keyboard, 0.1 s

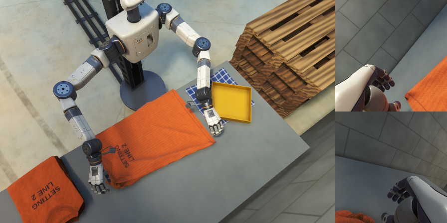R -288 1114 74, 27 88 -38, -4 -39 -92, 35, tips 15 22 124, 21 71 125, 4 72 125, -12 72 122, -28 74 109. L 277 1116 372, 29 87 -41, -20 47 86, 34, tips 15 -22 124, 21 -72 125, 4 -72 125, -12 -72 122, -28 -74 109. Base. Camera 2006, 2 91 40, 100 -2 0

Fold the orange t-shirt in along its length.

R> a7 r4 w11 i1 q1 j1 x1 L> a11 r5 w15 i2 q1 j1
